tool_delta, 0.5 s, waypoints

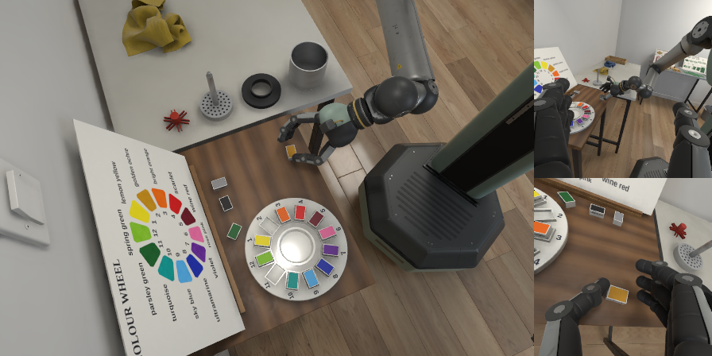R 57 695 354, -79 59 -14, -43 -38 82, 33, tips 0 -26 145, 23 25 147, 0 25 147, -23 25 147. L 385 421 10, -54 7 84, 83 -10 54, 126, tips 0 76 145, 23 -74 147, 0 -74 147, -23 -74 147. Camera 748, 0 93 37, 100 0 0

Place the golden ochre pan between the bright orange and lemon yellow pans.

R487492512500500500500t500500500i500499500m500499500r500500499 L500499500
